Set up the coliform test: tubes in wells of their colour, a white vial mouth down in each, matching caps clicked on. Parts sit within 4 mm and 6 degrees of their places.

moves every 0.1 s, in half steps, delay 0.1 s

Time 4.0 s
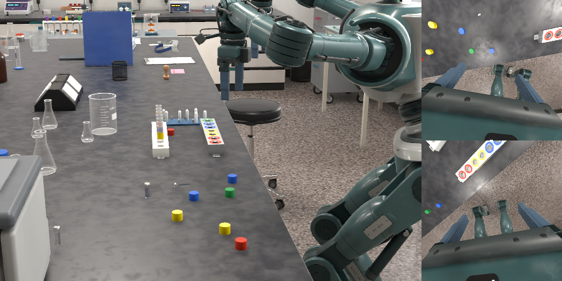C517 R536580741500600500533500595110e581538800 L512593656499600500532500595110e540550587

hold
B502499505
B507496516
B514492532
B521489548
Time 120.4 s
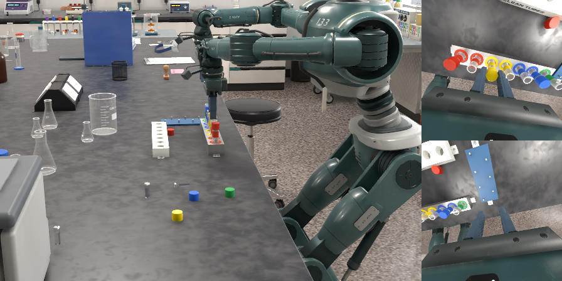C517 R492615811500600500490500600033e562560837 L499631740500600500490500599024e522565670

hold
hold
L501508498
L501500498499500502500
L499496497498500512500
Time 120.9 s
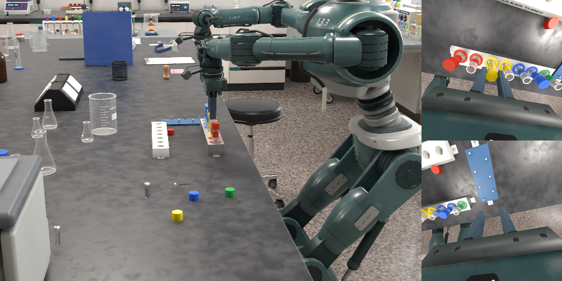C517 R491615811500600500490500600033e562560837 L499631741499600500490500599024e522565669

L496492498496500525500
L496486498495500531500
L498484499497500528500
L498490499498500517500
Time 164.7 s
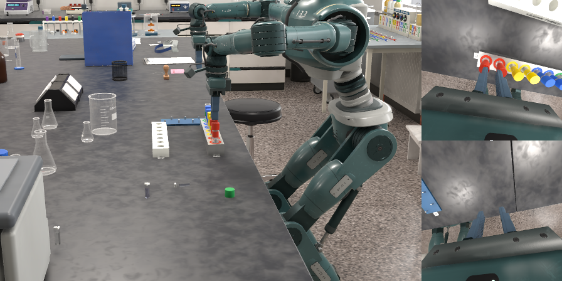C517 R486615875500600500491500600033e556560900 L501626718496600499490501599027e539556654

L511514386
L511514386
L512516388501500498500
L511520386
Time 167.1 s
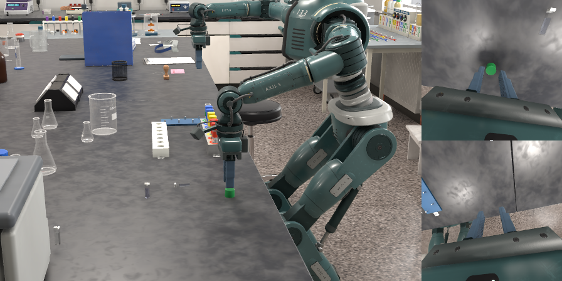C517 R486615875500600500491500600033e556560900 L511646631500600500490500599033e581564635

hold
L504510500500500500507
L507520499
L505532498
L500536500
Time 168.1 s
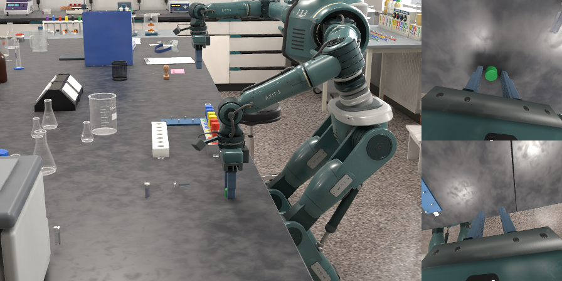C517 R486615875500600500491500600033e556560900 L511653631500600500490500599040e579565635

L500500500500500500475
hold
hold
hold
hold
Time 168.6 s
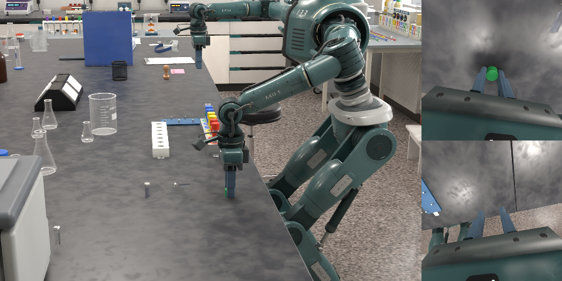C517 R486615875500600500491500600033e556560900 L512653631500600500490500599024e579565635

hold
L500494500
L500468504
L499440515
L495430547
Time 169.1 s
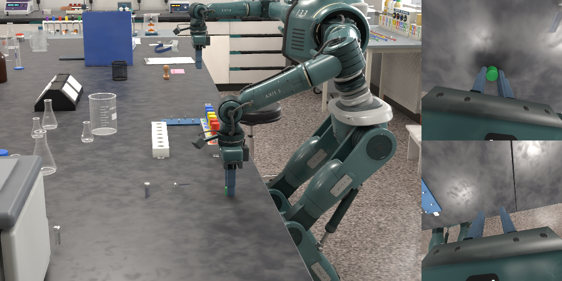C517 R486615875500600500491500600033e556560900 L512648631500600500490500599024e581564635

L492434578
L490448599
L489460605
Re501500498 L489470610e466488504
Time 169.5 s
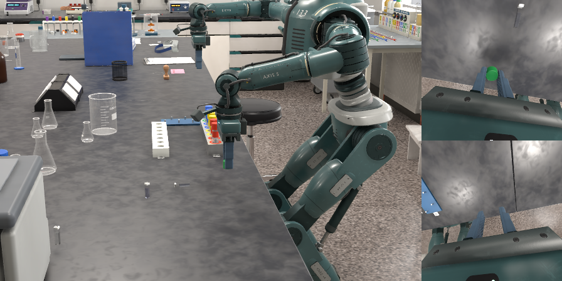C517 R486615875500600500491500600033e556560900 L510635648500600499490501599024e581563635

L489474610e457486509
L490478612
L490482612
L490484612501500498500
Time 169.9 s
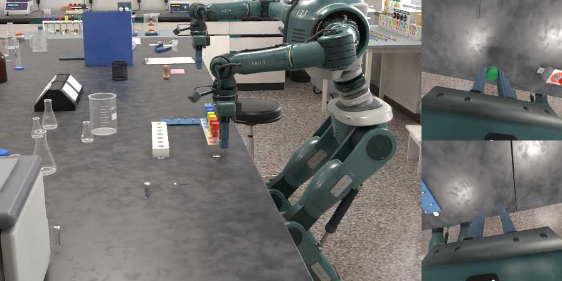C517 R486615875500600500491500600033e556561900 L507630672499600499490501599024e570560637

L489486614
L489488614e421486533
L490490612e420486539
L488490612e418490547
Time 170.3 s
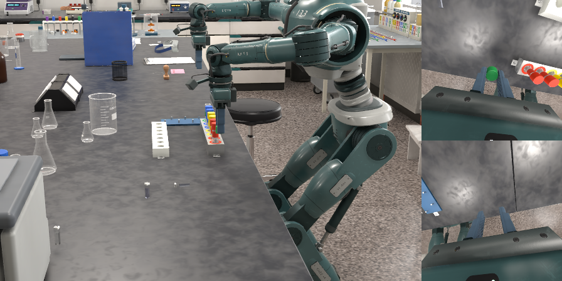C517 R486615875500600500491500600033e556560900 L504627699500600499490501599024e553558644

L487492613e414494558
L487492613e418492565
L489494614e419496575
L489494614e424494582
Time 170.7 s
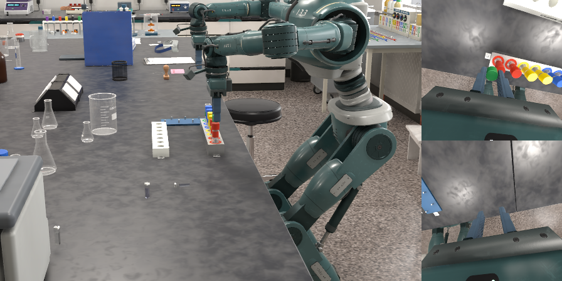C517 R486615875500600500491500600033e556560900 L502626720500600500489500599024e536557658

L487494613
L487496613
L489498614
L489500614
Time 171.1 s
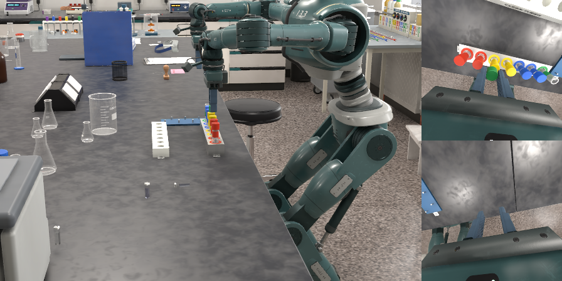C517 R486615875500600500491500600033e556561900 L499624744500600500489500599024e522557677

L489500614
L487502613e467500609
L488504612
L490510599
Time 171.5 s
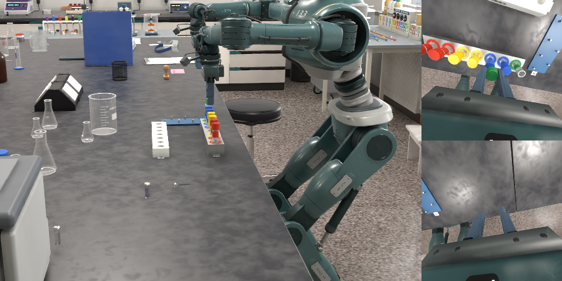C517 R486615875500600500491500600033e556560900 L496625772500600500489500599024e514558700

L493514580
L494508545
hold
hold
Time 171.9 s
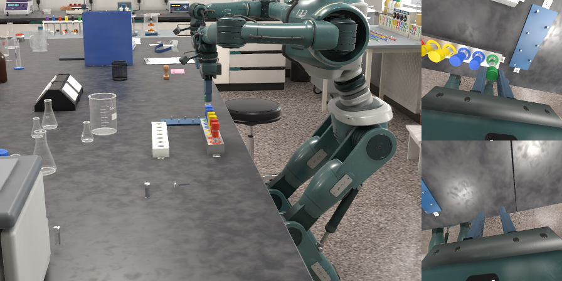C517 R486615875500600500491500600033e556560900 L495627783500600500489500599024e513560711

hold
hold
hold
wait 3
L498506499
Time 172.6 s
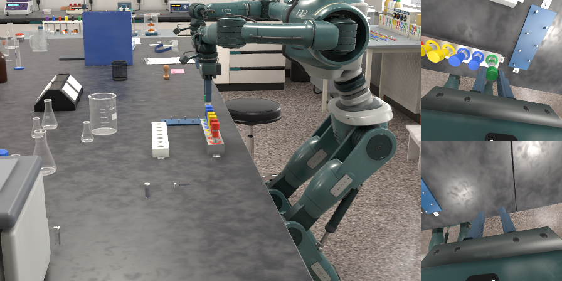C517 R486615875500600500491500600033e556560900 L495627782500600500490500599024e513560710

L498510499
L498514499
L500512500
L500512500
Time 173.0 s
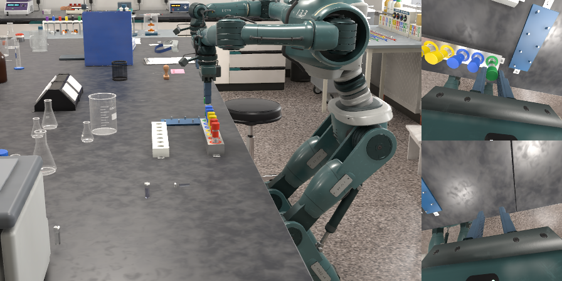C517 R486615875500600500491500600033e556560900 L495629782500600500489500599024e513561710

L500514500
L500520500
L499526497
hold
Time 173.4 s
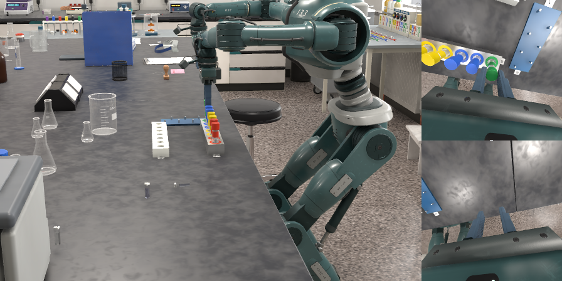C517 R486615875500600500491500600033e556560900 L495631782499600501490499599024e513563711

L501514498
hold
hold
L501508498498500504500
L501502498498500508500
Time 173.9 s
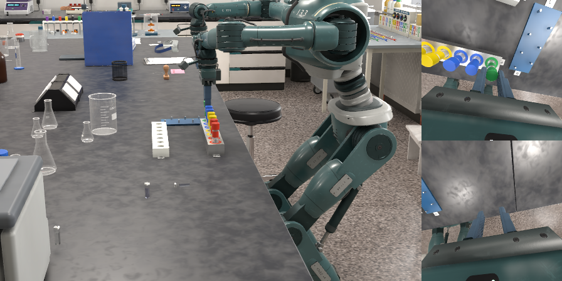C517 R486615875500600500491500600033e556560900 L495631782498600500490500599024e513563711

L498498499498500517500
L496496500498500521500
L497498501
L500504500500500504500e500492504
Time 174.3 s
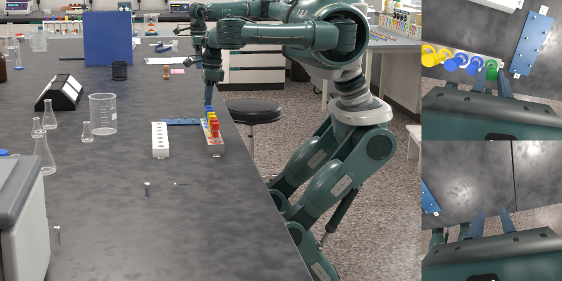C517 R486615875500600500491500600033e556560900 L494631782487599499490500599024e513560711

L500512500
L500512500
L500508500
hold
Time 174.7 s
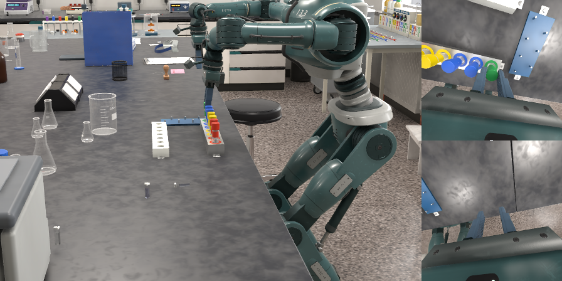C517 R486615875500600500491500600033e556560900 L494633782487599499490500599024e513560711

hold
L500502500500500500510
L500502500500500500509
hold
hold
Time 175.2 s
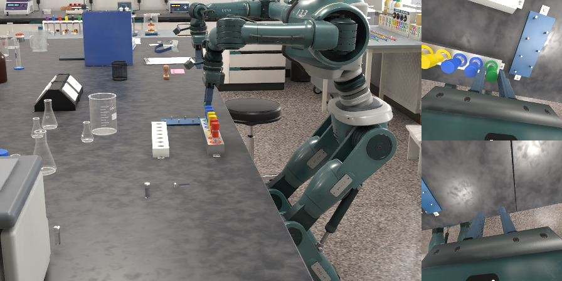C517 R486615875500600500491500600033e556560900 L494633782487599499490500599033e513561711

L500496500499500497500
L502488501500500491500
L502478501501500485500
L502474501501500480500
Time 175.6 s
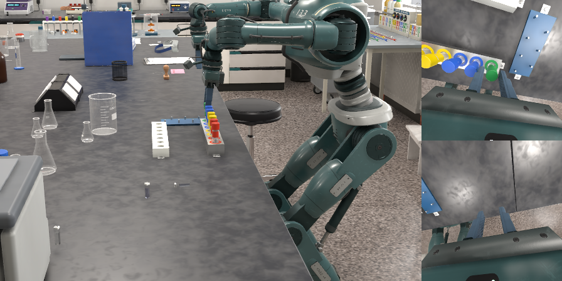C517 R486615875500600500491500600033e556560900 L495631782493600499490500599033e513561711

L502478501502500483500
hold
hold
L500500500
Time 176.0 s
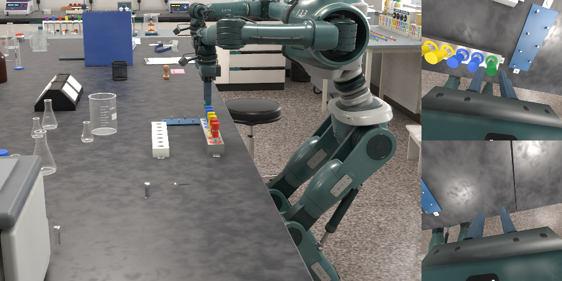C517 R486615875500600500491500600033e556560900 L495628782500600500490500599033e513561711

hold
L500500500500500500476
hold
hold
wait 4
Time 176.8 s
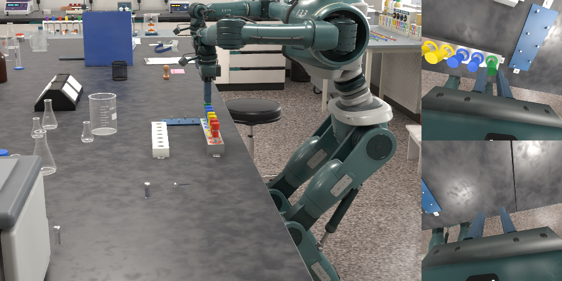C517 R486615875500600500491500600033e556560900 L495628782500600500490500599012e513561711

hold
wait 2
L500504500
L500510500
L500518500
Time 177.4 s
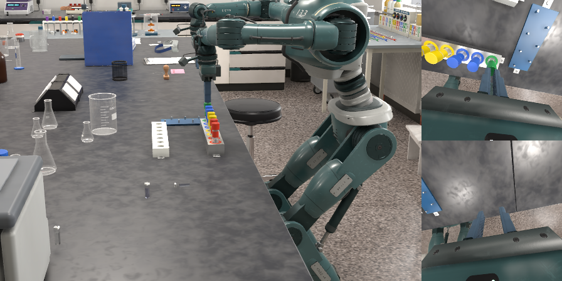C517 R486615875500600500491500600033e556560900 L495629782500600500490500599007e513561711

L500522500
L500532500
L501540498
L502544496
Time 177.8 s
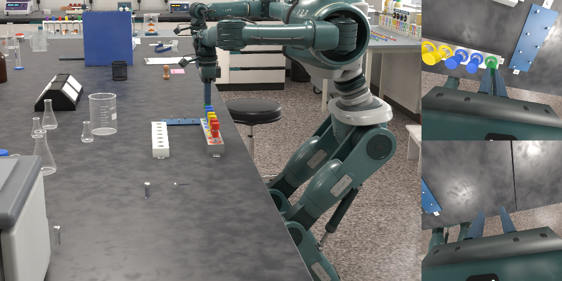C517 R486615875500600500491500600033e556560900 L495630783499600501490499599007e513562711

hold
L502530496
L502506496
L502494496e500490500
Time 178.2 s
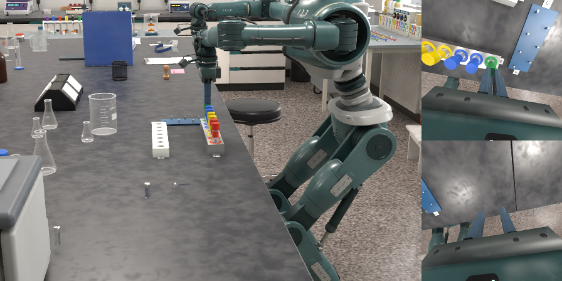C517 R486615875500600500491500600033e556560900 L495630783500600500490500599007e513562711

L501494498
hold
hold
hold
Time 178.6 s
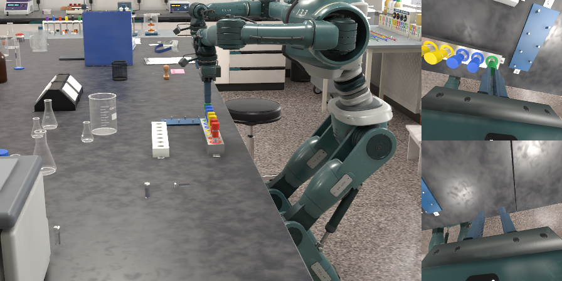C517 R486615875500600500491500600033e556560900 L495629782500600500490500599007e513561711

L501464494500500500526
L504428484
L511406467
L517406450e511444445
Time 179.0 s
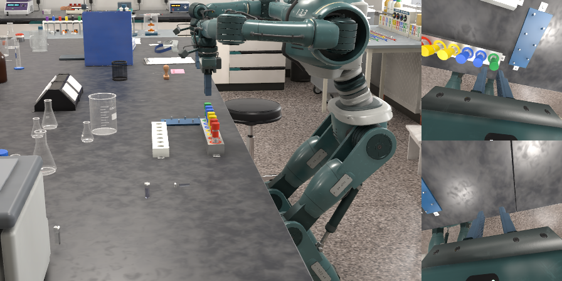C517 R486615875500600500491500600033e556560900 L496616779500600500490500599031e514555706

L519416440
L519434444
L512464465
L505488487
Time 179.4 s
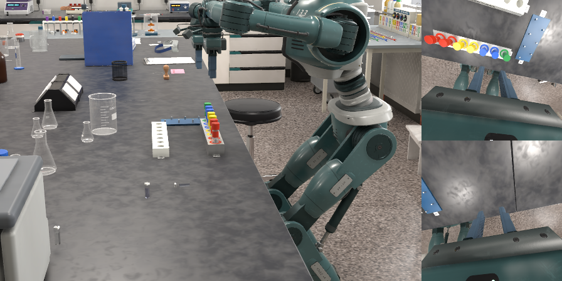C517 R486615875500600500491500600033e556560900 L499602768500600501489499599033e517547695

hold
hold
hold
hold
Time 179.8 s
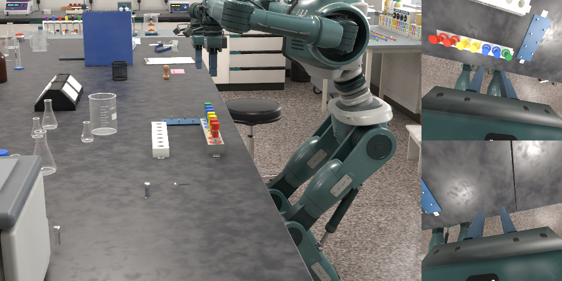C517 R486615875500600500491500600033e556560900 L500602768500600500489500599033e517547695

hold
hold
hold
hold
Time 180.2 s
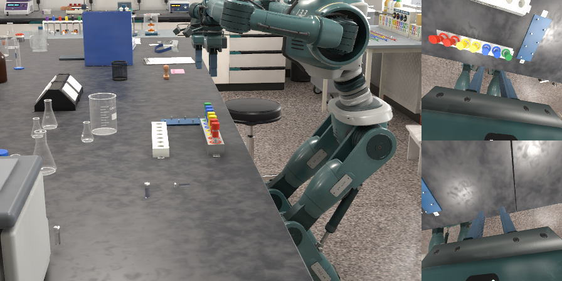C517 R486615875500600500491500600033e556560900 L499602768500600500489500599033e517547695

done
